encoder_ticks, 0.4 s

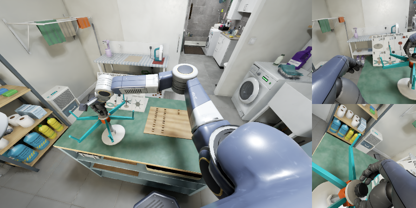R joints 16 97 -95 77 75 -55 34, 592 24 1099, 4 -3 -100, 84 55 2, 38, tips 15 20 124, 23 73 125, 6 73 125, -10 40 66, -21 39 59. L joints 5 106 108 83 -56 -112 -87, 515 350 1169, 15 -58 -80, -92 21 -32, 96, tips 15 12 123, 21 -106 124, 4 -106 125, -13 -107 122, -28 -104 102. Torso joints 666. Base. Camera 106 -41 1532, 63 -36 -69, -50 -87 0
2235,3152,971,2923,2903,1421,2431,38,15,20,124,23,73,125,6,73,125,-10,40,66,-21,39,59,2110,3256,3276,2992,1410,771,1060,96,15,12,123,21,-106,124,4,-106,125,-13,-107,122,-28,-104,102,666,0,0,2048

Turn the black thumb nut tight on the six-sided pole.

2242,3055,1102,2770,3182,1367,1740,38,15,21,124,23,73,125,6,73,125,-10,40,66,-21,39,60,2110,3258,3278,2992,1408,773,1059,96,15,12,123,21,-106,124,4,-106,125,-13,-107,122,-28,-104,102,666,0,0,2048
